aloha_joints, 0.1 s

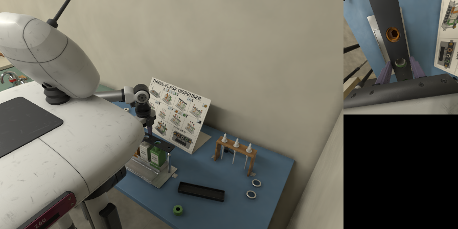R joints -90 104 78 132 71 89 46, 560 121 167, 1 0 -100, 100 0 1, 47. Torso joints 628. Base. Camera -49 -482 852, 67 49 -56, 59 -81 -1
[-1.566, 1.817, 1.356, 2.308, 1.246, 1.553, 0.808, 0.43, 0.628, 0.000, 0.000, 0.000]

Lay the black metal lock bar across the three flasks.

[-1.566, 1.811, 1.371, 2.313, 1.260, 1.544, 0.805, 0.34, 0.628, 0.000, 0.000, 0.000]
